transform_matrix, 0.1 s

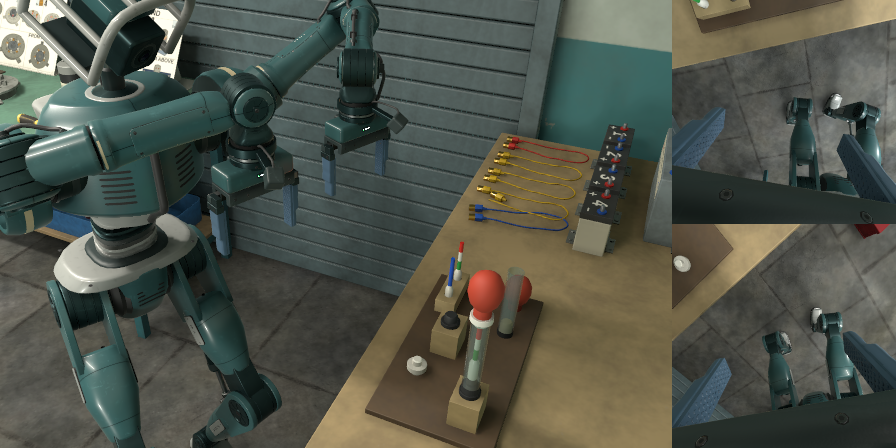R 415 31 340, 0 0 -100, 0 -100 0, 110. L 332 300 300, 0 0 -100, 0 -100 0, 110. Base. Camera 1135 -414 900, -64 54 -55, 64 77 0
right matrix: 1.000 -0.001 0.001 0.415 -0.001 -1.000 0.000 0.031 0.001 0.000 -1.000 0.340; gripper: 0.110
left matrix: 1.000 0.001 0.001 0.332 0.001 -1.000 0.000 0.300 0.001 0.000 -1.000 0.300; gripper: 0.110
base: 0.000 0.000 0.000

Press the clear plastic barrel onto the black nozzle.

right matrix: 1.000 -0.001 0.000 0.415 -0.001 -1.000 0.000 0.031 0.000 0.000 -1.000 0.340
left matrix: 1.000 0.002 0.001 0.333 0.002 -1.000 0.000 0.300 0.001 0.000 -1.000 0.300
base: 0.052 -0.015 -0.053
